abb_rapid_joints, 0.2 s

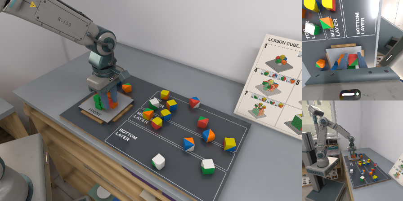R joints -28 10 -5 121 1 49 81, 420 158 870, 1 0 -100, -85 -53 -1, 29. Torso joints 376. Camera 325 -405 1351, 31 70 -65, 92 -40 1
MoveAbsJ [-28.0,9.9,-4.8,121.2,1.2,48.5,80.6], vmax, fine, tool0;
g_MoveTo 28.5;
Set_torso [376.3];

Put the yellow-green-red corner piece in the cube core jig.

MoveAbsJ [-28.3,11.9,-4.4,121.6,1.3,46.1,80.7], vmax, fine, tool0;
g_MoveTo 0.0;
